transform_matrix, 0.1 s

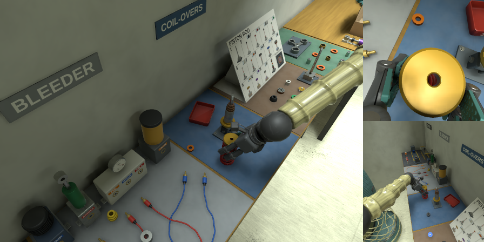R 683 -126 79, 51 8 -86, 15 -99 0, 57. Camera 429 372 818, 48 -47 -74, -71 -70 -1
matrix: 0.849 0.151 0.507 0.683 0.127 -0.988 0.081 -0.126 0.513 -0.004 -0.858 0.079; gripper: 0.057

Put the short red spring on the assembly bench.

matrix: 0.849 0.152 0.506 0.683 0.129 -0.988 0.080 -0.126 0.513 -0.003 -0.859 0.078; gripper: 0.075
